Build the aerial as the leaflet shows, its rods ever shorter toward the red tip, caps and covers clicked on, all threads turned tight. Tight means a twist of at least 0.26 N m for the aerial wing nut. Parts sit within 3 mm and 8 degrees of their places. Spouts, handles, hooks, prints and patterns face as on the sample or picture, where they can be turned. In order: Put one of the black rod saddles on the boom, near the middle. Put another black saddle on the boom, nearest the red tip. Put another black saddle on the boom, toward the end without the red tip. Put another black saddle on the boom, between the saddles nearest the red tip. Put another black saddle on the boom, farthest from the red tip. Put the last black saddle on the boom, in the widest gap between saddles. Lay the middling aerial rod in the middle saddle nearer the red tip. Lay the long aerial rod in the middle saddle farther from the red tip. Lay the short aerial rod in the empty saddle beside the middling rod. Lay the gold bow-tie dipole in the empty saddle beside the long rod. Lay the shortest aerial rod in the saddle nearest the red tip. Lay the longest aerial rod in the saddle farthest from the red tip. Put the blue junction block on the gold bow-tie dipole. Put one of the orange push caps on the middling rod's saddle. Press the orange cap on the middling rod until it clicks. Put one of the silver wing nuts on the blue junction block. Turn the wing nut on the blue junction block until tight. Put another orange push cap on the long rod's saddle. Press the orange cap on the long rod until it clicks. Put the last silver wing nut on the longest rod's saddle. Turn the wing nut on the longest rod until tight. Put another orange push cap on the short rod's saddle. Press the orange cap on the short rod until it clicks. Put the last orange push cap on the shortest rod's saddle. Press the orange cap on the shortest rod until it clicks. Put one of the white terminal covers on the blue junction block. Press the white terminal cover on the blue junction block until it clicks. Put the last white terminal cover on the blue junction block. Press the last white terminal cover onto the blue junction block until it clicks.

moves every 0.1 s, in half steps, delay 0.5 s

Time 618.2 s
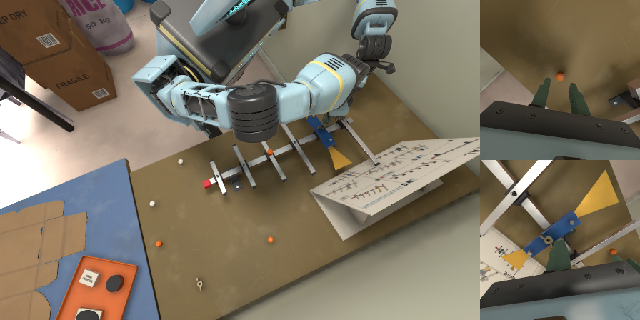C565 R564662356498600501499499600000e502588314 L598680400499600500455500411036e598611476

R466500539500480500500
R489500553500480503500
R514500552500480503500
R536500537500480500500
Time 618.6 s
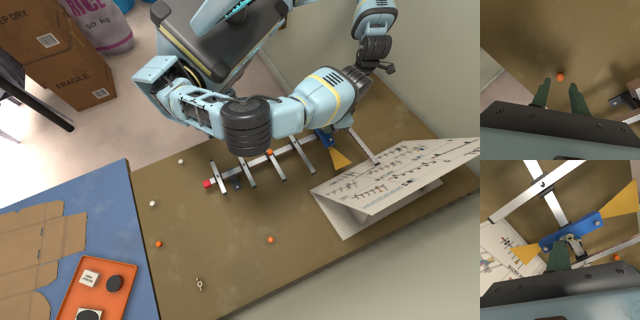C565 R559662347499600502484498599000e495588307 L598680400499600500455500411036e598611476

R547500514500480500500e532512530
R552502489500480500500e523516519
R540502466500480500500e507514501
R517500450501482499500e490514479
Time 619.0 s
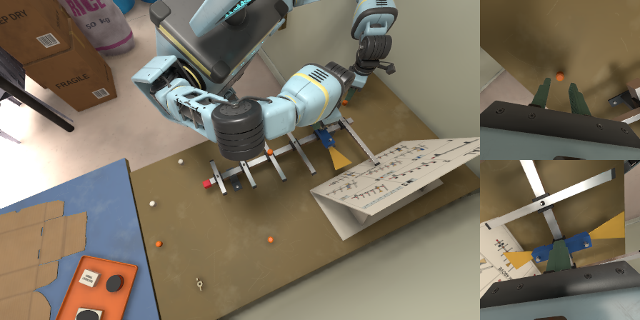C565 R553662356499600501469498595000e497588309 L597680400499600500455500411036e598611476

R492500448501482499500e476508467
R468502458500480500500
R453500480499480499500
R446500504500480500500
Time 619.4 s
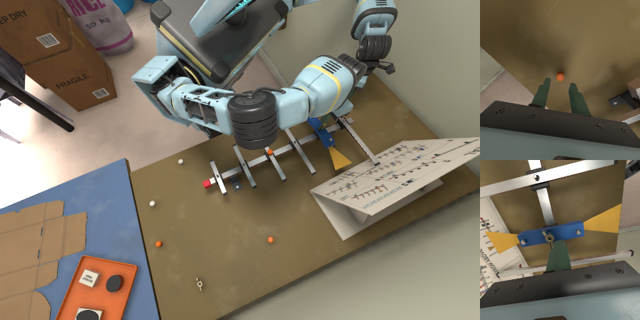C565 R563662357498600501454498589000e502591313 L597680400499600500455500411036e598611476

R457500528499480501500
R476500546499480501500
R501500554500480500500
R527500547501480501500
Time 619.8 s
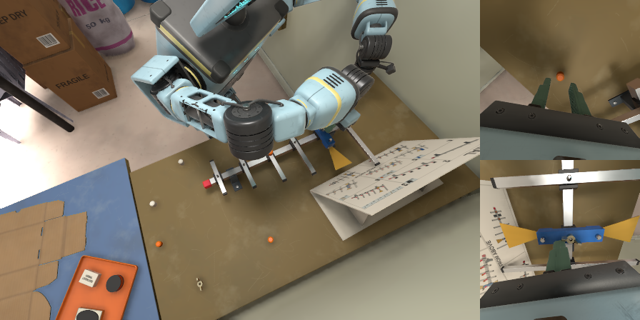C565 R560662348499600502442498581000e496591306 L598680400499600500455500411036e598611476

R545502526501480501500
R554502501500480500500
R546500475499480499500
R530500457501480499500e498510493
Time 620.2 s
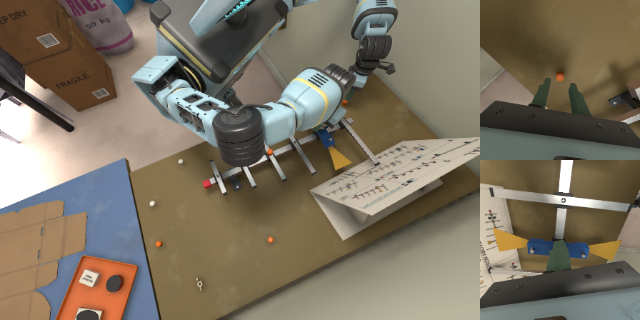C565 R553662354499600501430499572000e496590307 L597680400499600500455500411036e598611476

R504500449501480499500e482502478
R477500451500480500500
R460500467500480500500
R447500491500480500500
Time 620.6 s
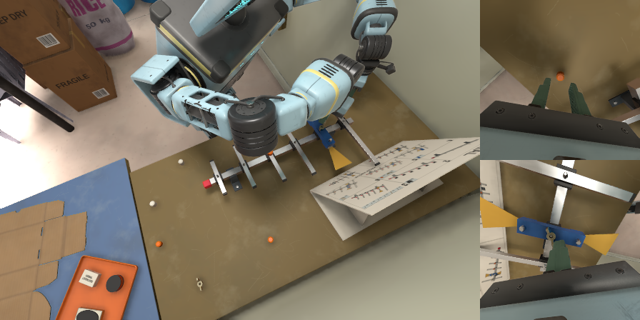C565 R562663358499600501420498560000e503594312 L597680400499600500455500411036e598611476

R455500518499480499500
R473500538499480501500
R490494540500480503500
R498484523501480501500
